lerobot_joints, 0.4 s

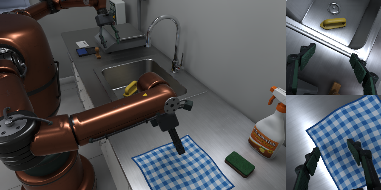R joints 10 90 -2 87 -96 73 15, 533 -618 987, 34 -11 -93, -25 -97 2, 72. L joints 68 74 -49 115 104 -76 158, 573 209 1044, 9 -41 -91, -98 -21 0, 90. Torso joints 393. Camera 209 -1008 1568, 35 72 -60, 90 -44 0
{"right_j1.pos": 9.6, "right_j2.pos": 90.4, "right_j3.pos": -2.2, "right_j4.pos": 86.9, "right_j5.pos": -95.9, "right_j6.pos": 73.3, "right_j7.pos": 14.9, "right_grip.pos": 52, "left_j1.pos": 67.6, "left_j2.pos": 73.8, "left_j3.pos": -48.6, "left_j4.pos": 115.5, "left_j5.pos": 104.3, "left_j6.pos": -76.1, "left_j7.pos": 158.2, "left_grip.pos": 65, "t1.pos": 392.6}

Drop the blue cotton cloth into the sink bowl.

{"right_j1.pos": 2.9, "right_j2.pos": 89.3, "right_j3.pos": 0.8, "right_j4.pos": 77.8, "right_j5.pos": -94.3, "right_j6.pos": 69.5, "right_j7.pos": 9.8, "right_grip.pos": 52, "left_j1.pos": 67.6, "left_j2.pos": 73.7, "left_j3.pos": -48.6, "left_j4.pos": 115.4, "left_j5.pos": 104.2, "left_j6.pos": -76.2, "left_j7.pos": 158.3, "left_grip.pos": 65, "t1.pos": 392.7}
